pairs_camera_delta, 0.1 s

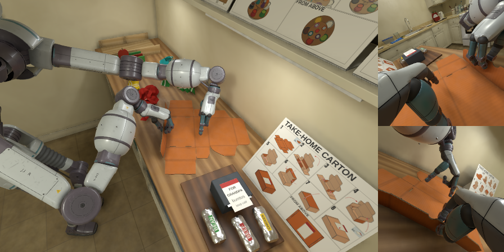R -125 14 1035, 11 71 69, 99 -5 -10, 0, tips 21 48 152, 30 65 153, 6 67 153. L 63 -17 1070, -23 69 68, 3 -69 72, 84, tips 22 13 152, 22 -128 153, 9 -55 93. Base. Camera 1659, 2 -71 -70

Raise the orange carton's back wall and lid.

R: position x=+0 y=+0 z=+1 rotation rx=+0.1 ry=-0.1 rz=+0.1 thumb thumb_x=+1 thumb_y=+23 thumb_z=-10 index index_x=-1 index_y=-14 index_z=-6 middle middle_x=+1 middle_y=-7 middle_z=-3 | L: position x=-1 y=+18 z=+22 rotation rx=+0.0 ry=-0.7 rz=-0.7 grip=-6 thumb thumb_x=+0 thumb_y=-3 thumb_z=+1 index index_x=+0 index_y=+4 index_z=+2 middle middle_x=+0 middle_y=+0 middle_z=+0 | base forward=+0 left=+0 turn_left=+0.0
